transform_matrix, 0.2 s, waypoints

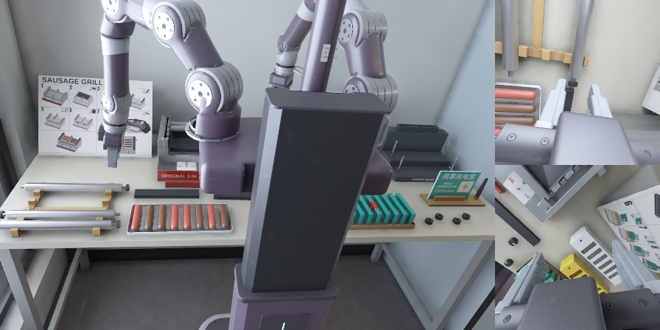R 475 -75 1100, 1 0 -100, 87 -50 1, 94. L 288 485 968, 13 16 -98, 99 0 13, 33. Base. Camera -726 242 1610, 83 -16 -53, -12 -99 10
right matrix: 0.499 0.867 0.008 0.475 0.867 -0.499 -0.001 -0.075 0.003 0.007 -1.000 1.100; gripper: 0.094
left matrix: -0.020 0.991 0.131 0.288 0.988 -0.001 0.156 0.485 0.155 0.132 -0.979 0.968; gripper: 0.033
base: 0.000 0.000 0.000

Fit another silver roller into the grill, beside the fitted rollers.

right matrix: 0.499 0.867 0.008 0.475 0.867 -0.499 -0.001 -0.075 0.003 0.008 -1.000 1.100
left matrix: -0.011 0.997 0.072 0.247 0.991 0.001 0.135 0.524 0.134 0.073 -0.988 0.958
